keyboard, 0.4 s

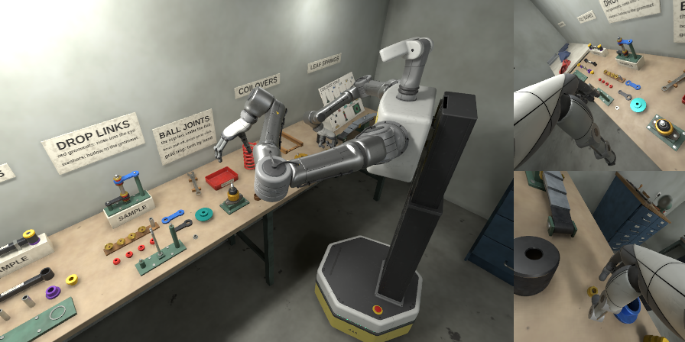R 382 964 1503, 0 100 -1, 98 0 -17, 17, tips 16 27 122, 18 74 123, 7 47 81, -11 43 72. L -117 618 956, 0 100 0, 94 0 33, 104, tips 9 10 133, 25 -112 135, 6 -113 135, -11 -113 131. Base. Camera 987, -3 60 80, 100 5 0

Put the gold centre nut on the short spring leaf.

R> d1 f16 x1
